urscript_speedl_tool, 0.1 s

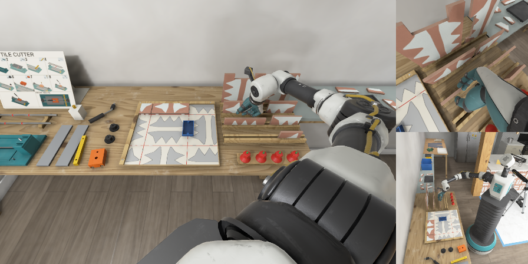R 200 595 618, -53 84 12, 77 42 48, 22, tips 15 29 124, 23 65 125, 6 65 126, -10 40 66, -22 39 59. Base. Head -40 50. Camera 706, 0 77 64, 100 0 0

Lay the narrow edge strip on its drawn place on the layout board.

speedl(in_tool([-0.017, 0.026, -0.024, -0.19, -0.78, -1.50]), a=5)
rq_move(197)
set_thumb([0.000, 0.000, 0.000])
set_index([0.000, 0.000, 0.000])
set_middle([0.000, 0.000, 0.000])
set_ring([0.000, 0.000, 0.000])
set_little([0.000, 0.000, 0.000])
set_base([0.000, 0.000, 0.00])
set_head([0.00, 0.00])
